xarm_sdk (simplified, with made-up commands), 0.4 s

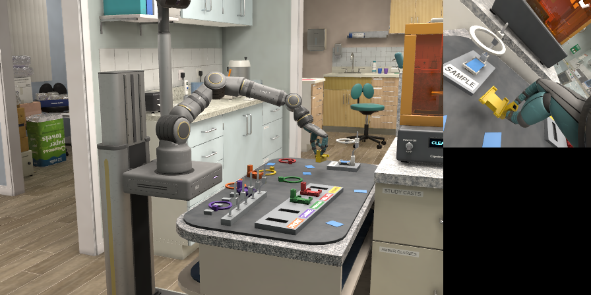R 539 280 93, 0 1 -100, 98 -20 0, 5, tips 13 27 104, 13 50 105, 6 38 52. Base. Camera 970 -1558 481, -41 89 -19, 91 41 -1
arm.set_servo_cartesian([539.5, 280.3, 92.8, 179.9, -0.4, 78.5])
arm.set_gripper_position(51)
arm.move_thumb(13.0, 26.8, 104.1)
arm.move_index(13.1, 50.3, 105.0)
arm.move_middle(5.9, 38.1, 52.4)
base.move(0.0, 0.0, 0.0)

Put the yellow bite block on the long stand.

arm.set_servo_cartesian([550.0, 218.5, 92.1, 180.1, -0.1, 58.3])
arm.set_gripper_position(0)
arm.move_thumb(14.6, 39.3, 100.2)
arm.move_index(15.1, 38.4, 100.9)
arm.move_middle(5.8, 38.2, 52.3)
base.move(0.0, 0.2, 0.0)
